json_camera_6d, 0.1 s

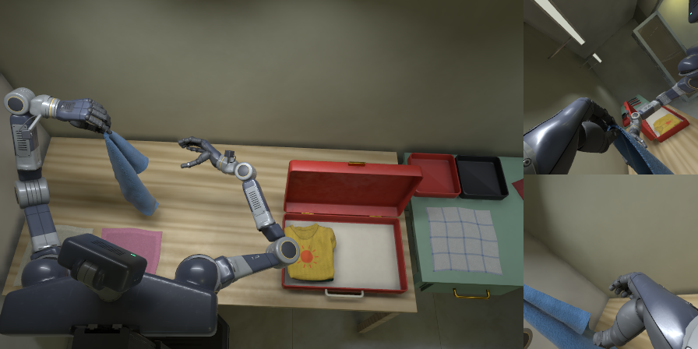R -279 -74 1496, -98 19 0, -17 -88 45, 80, tips 15 -1 124, 21 93 126, 4 94 125, -13 94 122, -27 93 108. L -471 -133 1266, 59 42 69, -80 22 55, 0, tips 20 -47 122, 22 -60 127, 4 -49 123, -12 -49 122, -28 -51 110. Base. Camera 2450, 3 -46 -89
{"right": {"position": [-0.279, -0.074, 1.496], "rotation": [-0.084, -0.439, -0.894, -0.170, -0.878, 0.447], "gripper": 0.080, "thumb": [0.015, -0.001, 0.124], "index": [0.021, 0.093, 0.126], "middle": [0.004, 0.094, 0.125], "ring": [-0.013, 0.094, 0.122], "little": [-0.027, 0.093, 0.108]}, "left": {"position": [-0.471, -0.133, 1.266], "rotation": [-0.076, 0.882, -0.465, -0.804, 0.222, 0.552], "gripper": 0.000, "thumb": [0.020, -0.047, 0.122], "index": [0.022, -0.060, 0.127], "middle": [0.004, -0.049, 0.123], "ring": [-0.012, -0.049, 0.122], "little": [-0.028, -0.051, 0.110]}, "base": [0.000, 0.000, 0.000]}

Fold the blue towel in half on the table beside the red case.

{"right": {"position": [-0.286, -0.075, 1.497], "rotation": [-0.083, -0.437, -0.895, -0.196, -0.874, 0.445], "gripper": 0.080, "thumb": [0.015, -0.001, 0.124], "index": [0.021, 0.093, 0.126], "middle": [0.004, 0.094, 0.125], "ring": [-0.013, 0.094, 0.122], "little": [-0.027, 0.096, 0.107]}, "left": {"position": [-0.471, -0.133, 1.266], "rotation": [-0.077, 0.882, -0.466, -0.804, 0.222, 0.552], "gripper": 0.000, "thumb": [0.019, -0.069, 0.109], "index": [0.020, -0.037, 0.118], "middle": [0.005, -0.046, 0.121], "ring": [-0.012, -0.049, 0.122], "little": [-0.028, -0.051, 0.110]}, "base": [0.000, 0.000, 0.000]}
